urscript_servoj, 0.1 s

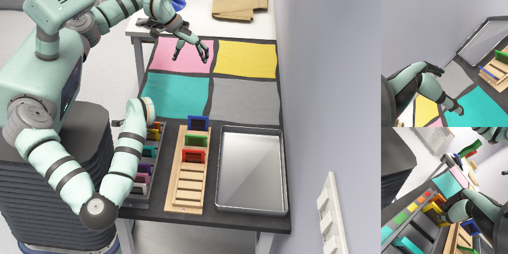R joints 69 55 -43 131 112 -82 16, 383 -45 76, 1 4 -100, -3 100 4, 1, tips 12 33 105, 17 47 105, 3 47 106. L joints 109 69 -57 122 117 -116 116, 500 137 233, 0 0 -100, -100 0 0, 81, tips 13 10 103, 18 -89 104, 3 -90 105. Torso joints 137. Base. Camera 628 -935 973, -8 71 -70, 99 11 0
servoj([1.2061, 0.9519, -0.7426, 2.2877, 1.9462, -1.4345, 0.2814]) # right
rq_move(251) # right
set_thumb([0.012, 0.033, 0.105]) # right
set_index([0.017, 0.047, 0.105]) # right
set_middle([0.003, 0.047, 0.106]) # right
servoj([1.8941, 1.2062, -1.0014, 2.1367, 2.0456, -2.0275, 2.0208]) # left
rq_move(0) # left
set_thumb([0.013, 0.010, 0.103]) # left
set_index([0.018, -0.089, 0.104]) # left
set_middle([0.003, -0.090, 0.105]) # left
set_torso([0.137])
set_base([0.000, 0.000, 0.0000])

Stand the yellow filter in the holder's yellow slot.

servoj([1.2053, 0.9517, -0.7431, 2.2878, 1.9444, -1.4339, 0.2816]) # right
rq_move(242) # right
set_thumb([0.012, 0.031, 0.105]) # right
set_index([0.017, 0.049, 0.105]) # right
set_middle([0.003, 0.049, 0.106]) # right
set_base([0.000, 0.000, 0.0002])
